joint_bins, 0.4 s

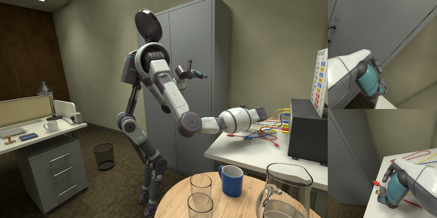R joints 25 40 7 85 97 -79 -21, 591 -401 814, -25 68 -69, 92 39 6, 7, tips 24 38 134, 26 78 136, 9 54 93. L joints 51 -3 -65 132 -54 -115 120, 534 -140 1158, 85 -40 -34, -42 -91 0, 7, tips 24 -39 133, 27 -78 135, 9 -54 93. Torso joints 493. Base. Camera -336 -1244 1251, 38 89 -24, 91 -40 -7

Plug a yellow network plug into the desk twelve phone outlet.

128 125 126 122 127 129 121 16 128 128 128 128 128 128 128 128 128 128 128 128 128 128 128 128 14 128 128 128 128 128 128 128 128 128 128 128 128 128
